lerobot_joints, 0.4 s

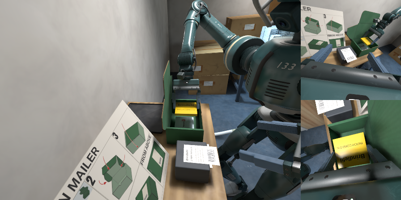R joints -35 144 33 128 -52 28 -15, 384 -104 928, 16 43 -89, 93 -37 -1, 93. L joints 12 35 35 137 -80 90 -14, 353 238 1047, 53 -79 -31, -83 -56 1, 110. Torso joints 303. Base. Camera 609 452 1334, -10 -85 -52, -98 18 -11
{"right_j1.pos": -35.2, "right_j2.pos": 144.3, "right_j3.pos": 33.0, "right_j4.pos": 127.5, "right_j5.pos": -52.2, "right_j6.pos": 27.8, "right_j7.pos": -14.8, "right_grip.pos": 85, "left_j1.pos": 11.7, "left_j2.pos": 35.3, "left_j3.pos": 35.0, "left_j4.pos": 137.0, "left_j5.pos": -79.9, "left_j6.pos": 90.3, "left_j7.pos": -14.2, "left_grip.pos": 100, "t1.pos": 303.4, "forward.pos": 0.0, "left.pos": 0.0, "turn_left.pos": 0.0}

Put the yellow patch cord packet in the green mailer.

{"right_j1.pos": -45.9, "right_j2.pos": 145.0, "right_j3.pos": 35.0, "right_j4.pos": 125.5, "right_j5.pos": -67.2, "right_j6.pos": 24.1, "right_j7.pos": -4.6, "right_grip.pos": 83, "left_j1.pos": 11.5, "left_j2.pos": 35.1, "left_j3.pos": 35.1, "left_j4.pos": 137.1, "left_j5.pos": -79.9, "left_j6.pos": 90.3, "left_j7.pos": -14.4, "left_grip.pos": 100, "t1.pos": 304.3, "forward.pos": 0.0, "left.pos": 0.0, "turn_left.pos": 0.0}
